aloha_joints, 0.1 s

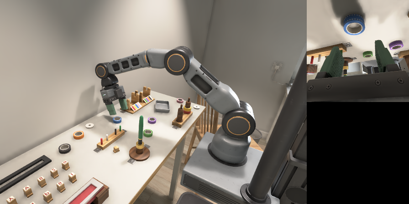R joints -10 48 65 7 92 16, 552 111 68, -42 5 -90, -12 -99 0, 62. Torso joints 434. Base. Camera 46 704 494, 43 -79 -44, -86 -51 7
[-0.174, 0.829, 1.133, 0.125, 1.602, 0.274, 0.66, 0.434, 0.000, 0.000, 0.000]

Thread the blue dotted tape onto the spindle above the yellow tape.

[-0.174, 0.840, 1.139, 0.126, 1.581, 0.272, 0.66, 0.434, 0.000, 0.000, 0.000]
